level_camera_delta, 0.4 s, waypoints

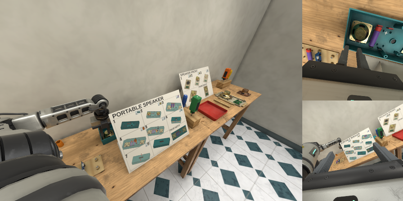R 327 155 -41, -51 7 86, 84 25 48, 110. L -264 481 374, -11 99 -6, 84 12 53, 23. Base. Head 34 34. Camera 559, 0 56 83, 100 0 0

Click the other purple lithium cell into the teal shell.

R500500500 L458500418502500495504 B500500500 E501500
